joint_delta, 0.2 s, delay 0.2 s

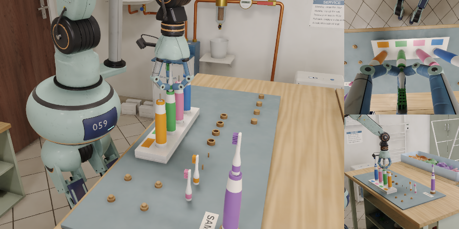R joints -3 5 120 -1 49 -74, 364 19 172, -4 0 -100, 21 98 -1, 8, tips 0 -12 131, 11 6 132, -10 5 131. Torso joints 280. Base. Camera 895 -604 486, -58 69 -43, 76 64 0

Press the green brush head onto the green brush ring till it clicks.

R500493496500510499492t500513491i482490484m517490485 B500500500
